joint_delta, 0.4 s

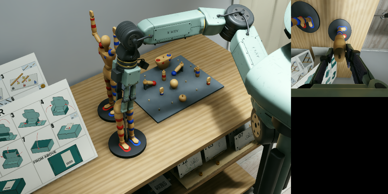R joints 30 109 -78 106 -66 84 167, 630 258 206, 0 20 -98, -100 -5 -1, 35. Torso joints 605. Base. Camera -206 700 1058, 63 -40 -66, -57 -82 -5

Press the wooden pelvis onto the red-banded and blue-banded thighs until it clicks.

R500500501499501501500510
